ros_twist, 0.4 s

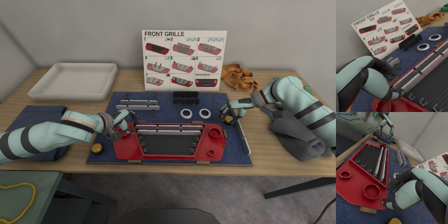R 484 -240 89, -21 21 -95, 37 92 12, 20, tips 12 23 104, 18 56 106, 3 56 106. L 441 125 110, 4 -36 -93, -98 17 -11, 30, tips 12 -18 104, 18 -61 105, 4 -61 105. Base. Head 0 41. Camera 165 0 540, 62 0 -78, 0 -100 0

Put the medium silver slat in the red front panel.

right_twist: {linear: {x: 0.013, y: -0.140, z: -0.012}, angular: {x: -0.02, y: -0.01, z: 0.65}}
right_gripper: {position: 0.020}
right_thumb: {thumb_x: 0.000, thumb_y: 0.000, thumb_z: 0.000}
right_index: {index_x: 0.000, index_y: 0.000, index_z: 0.000}
right_middle: {middle_x: 0.000, middle_y: 0.000, middle_z: 0.000}
left_twist: {linear: {x: 0.000, y: 0.000, z: 0.000}, angular: {x: 0.00, y: 0.00, z: 0.00}}
left_gripper: {position: 0.030}
left_thumb: {thumb_x: 0.000, thumb_y: 0.000, thumb_z: 0.000}
left_index: {index_x: 0.000, index_y: 0.000, index_z: 0.000}
left_middle: {middle_x: 0.000, middle_y: 0.000, middle_z: 0.000}
cmd_vel: {linear: {x: 0.000, y: 0.000}, angular: {z: 0.000}}
head: {pan: 0.00, tilt: 0.00}
